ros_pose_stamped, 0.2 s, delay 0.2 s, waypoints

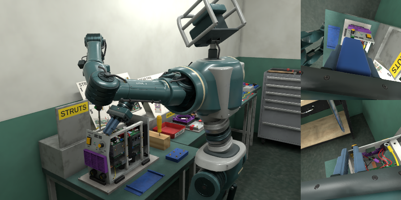R 360 312 1062, 7 76 -65, 100 -9 0, 13. L 359 351 1235, 0 0 -100, 100 1 0, 42. Base. Camera -421 1026 1480, 59 -77 -26, -80 -60 -2
right_pose: {position: {x: 0.3597, y: 0.3120, z: 1.0617}, orientation: {x: -0.668, y: -0.614, z: -0.311, w: 0.283}}
right_gripper: {position: 0.0125}
left_pose: {position: {x: 0.3594, y: 0.3511, z: 1.2349}, orientation: {x: -0.702, y: -0.712, z: 0.001, w: 0.001}}
left_gripper: {position: 0.0419}
base: {forward: 0.0000, left: 0.0000, turn_left: 0.000}

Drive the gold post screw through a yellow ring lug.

right_pose: {position: {x: 0.3601, y: 0.3097, z: 1.0670}, orientation: {x: -0.656, y: -0.626, z: -0.306, w: 0.289}}
right_gripper: {position: 0.0119}
left_pose: {position: {x: 0.3593, y: 0.3510, z: 1.2361}, orientation: {x: -0.697, y: -0.717, z: 0.000, w: 0.002}}
left_gripper: {position: 0.0318}
base: {forward: 0.0000, left: -0.0001, turn_left: 0.000}
